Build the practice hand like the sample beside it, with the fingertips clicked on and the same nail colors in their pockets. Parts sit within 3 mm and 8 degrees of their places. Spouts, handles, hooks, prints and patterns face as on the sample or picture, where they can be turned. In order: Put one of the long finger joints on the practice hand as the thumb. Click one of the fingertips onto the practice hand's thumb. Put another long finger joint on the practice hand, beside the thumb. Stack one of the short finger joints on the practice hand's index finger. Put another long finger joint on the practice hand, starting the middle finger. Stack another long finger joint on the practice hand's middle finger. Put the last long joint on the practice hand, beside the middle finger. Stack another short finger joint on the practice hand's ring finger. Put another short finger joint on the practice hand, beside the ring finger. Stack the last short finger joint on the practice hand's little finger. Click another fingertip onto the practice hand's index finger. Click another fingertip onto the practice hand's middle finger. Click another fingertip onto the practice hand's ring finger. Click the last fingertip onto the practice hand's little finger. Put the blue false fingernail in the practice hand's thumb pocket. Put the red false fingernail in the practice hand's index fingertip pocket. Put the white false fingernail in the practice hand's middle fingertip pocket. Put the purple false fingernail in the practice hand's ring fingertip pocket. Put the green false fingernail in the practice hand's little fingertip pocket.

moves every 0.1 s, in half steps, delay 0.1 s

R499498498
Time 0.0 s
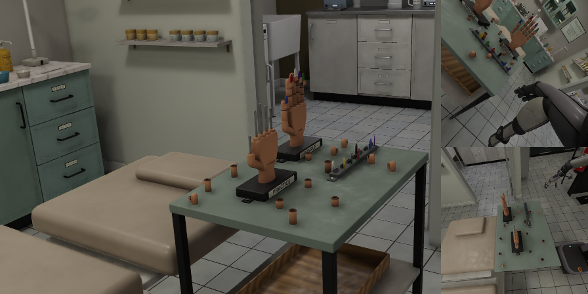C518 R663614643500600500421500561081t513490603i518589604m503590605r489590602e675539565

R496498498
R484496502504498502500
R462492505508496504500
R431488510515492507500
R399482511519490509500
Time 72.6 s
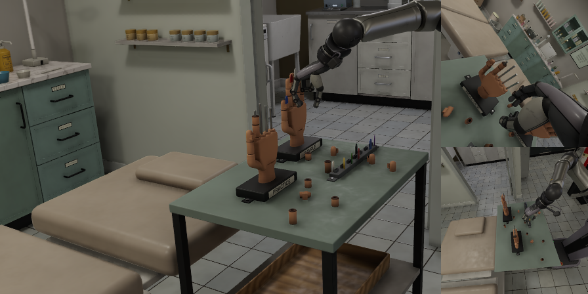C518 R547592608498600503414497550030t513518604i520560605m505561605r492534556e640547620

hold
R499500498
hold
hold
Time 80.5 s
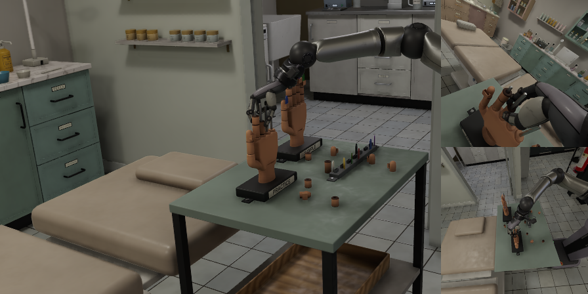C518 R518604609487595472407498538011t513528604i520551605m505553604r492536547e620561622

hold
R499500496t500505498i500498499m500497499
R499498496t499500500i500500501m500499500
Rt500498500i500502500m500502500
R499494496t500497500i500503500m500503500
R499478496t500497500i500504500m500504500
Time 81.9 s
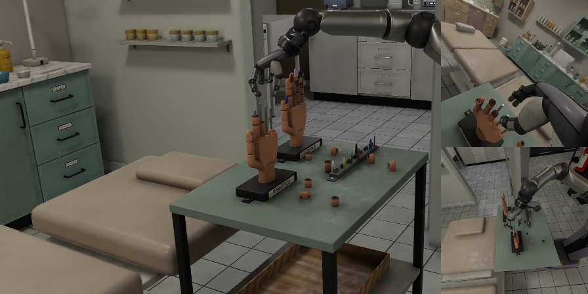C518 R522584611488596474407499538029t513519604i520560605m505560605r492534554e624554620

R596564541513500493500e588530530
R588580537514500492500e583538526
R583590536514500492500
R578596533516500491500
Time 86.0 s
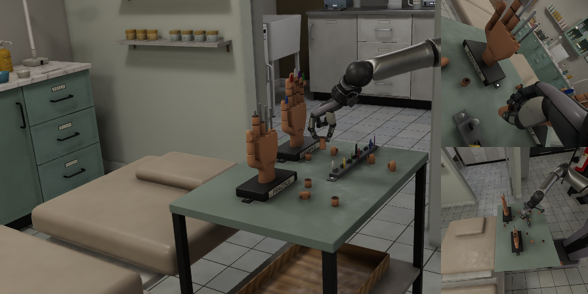C518 R559622630500600500408500539012t513528604i520552605m505552605r492534549e655568629

R433392465500506500500e431446486
R429396463500506500500
R425400461500506500500
R419404460500506500500t499507498r500501499
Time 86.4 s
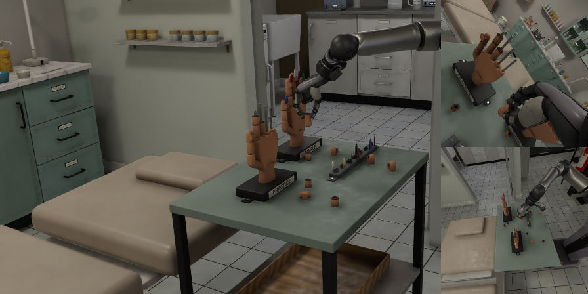C518 R548603625500600500409500542012t513528604i520552605m505553605r492535548e644559626

R415408458501506502500
R414412456501506502500e408458455
R410418454501506502500e405466450
R410426454500506500500e403472444
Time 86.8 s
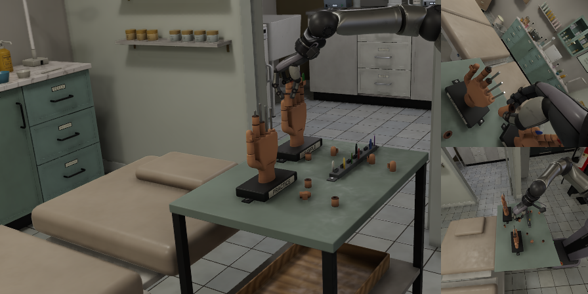C518 R534587618500600500411500546012t512528604i520552605m505553605r492536547e629550620

R417448456e411482445
R430472461
R455502476
R479520488501502502500
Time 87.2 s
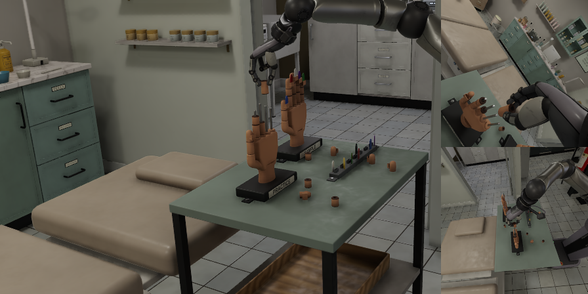C518 R520577611501600500412501548012t512528604i520552605m505553605r492536547e614547611

R495524496
hold
hold
hold
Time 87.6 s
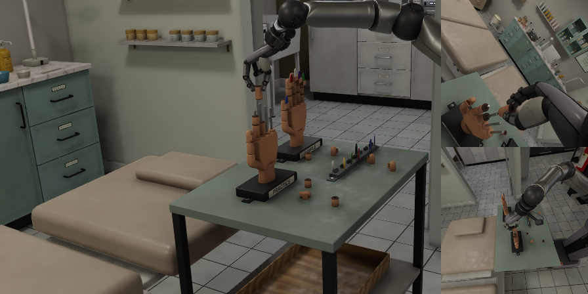C518 R517580609500600500413500549012t512528604i520552605m505553605r492536547e612547609

hold
R501506494504498502500
R501514492507498503500
R503526493508500501500
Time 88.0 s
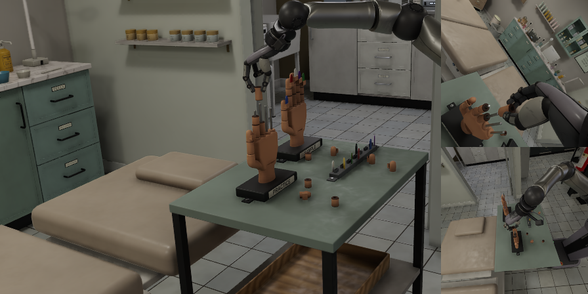C518 R517581609499600501412499548012t512528604i520552605m505553605r492536547e612547610

R503538493
R502550496
R500558497e501522514
R502554499
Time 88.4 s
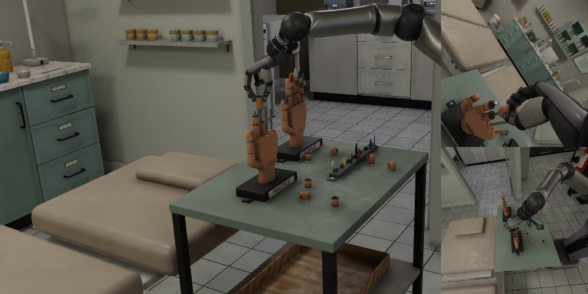C518 R517587609499600504412497548012t512528604i520552605m505553605r492536547e612548610

R500544497
R500526497
hold
hold
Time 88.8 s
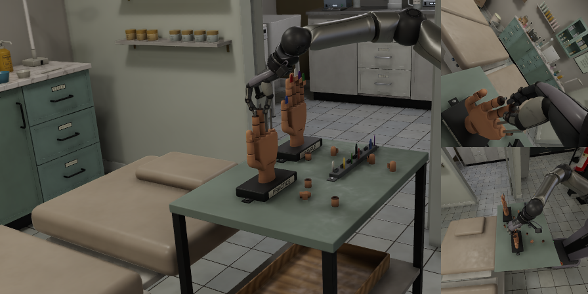C518 R517595609499600504412497548012t512528604i520551604m505553605r492536547e612551612

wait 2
R500498497t500503499i500499500m500497499
Rt500501500i500500501m500499500
Rt500498500i500502500m500502500
R500494497t500497500i500503500m500503500
R500480500t500496500i500504500m500504500
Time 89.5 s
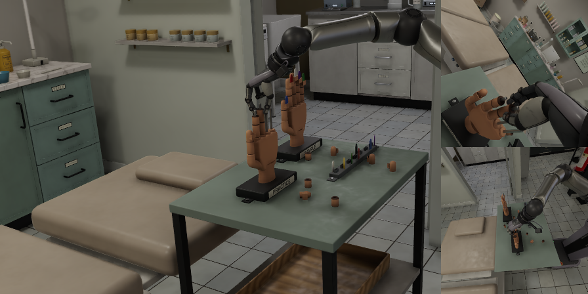C518 R517595609499600504413497548014t511527604i520552605m505554606r492536547e612551612

R500462503502498499500t500493500i500506500m500506500r500499502
R502448523503492498500t501494500i500505500r500499504
R506446545506486495500i500504500r500498505
R510466579511482495500r500499505
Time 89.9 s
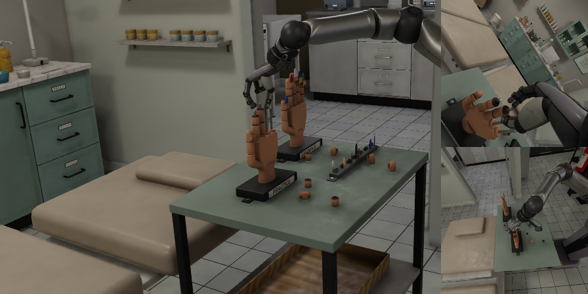C518 R517590610500600505412498547025t511521604i520558605m505559606r492535549e613549611

R511496601514476492500r500500504e512526523
R512530609516474491500t500499501r500500503e509540530
R511552608516472491500
R511570601517472493500i500501500
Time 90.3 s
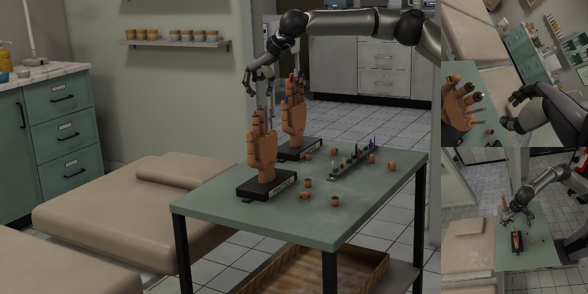C518 R519587623502599511407498537029t512519604i520560605m505560606r492534554e614553615

R511580591517474493500
R510592582514480495500
R508600573510486497500
R507608561e501560519
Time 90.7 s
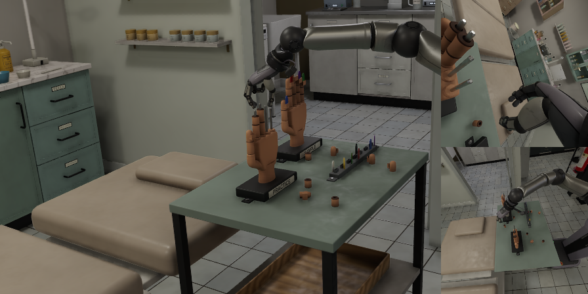C518 R521601643505598521402500520030t512518605i520560605m505560606r492534555e615561619

R507612551e497562517
R505616538e494564512
R504616529
R502610516
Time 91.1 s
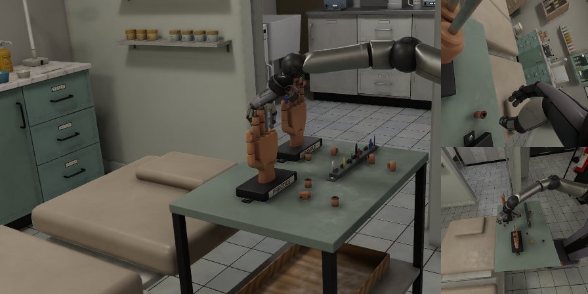C518 R522620653504597524402500517030t512518605i520561605m505561606r492534555e615571622

R502596506
R501574502
R500554497
R500530497
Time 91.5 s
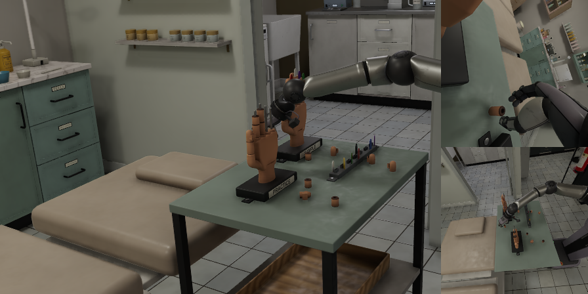C518 R522638656504597524402500518030t512518605i520561605m505561606r492534555e613579622

R500512497
hold
hold
hold
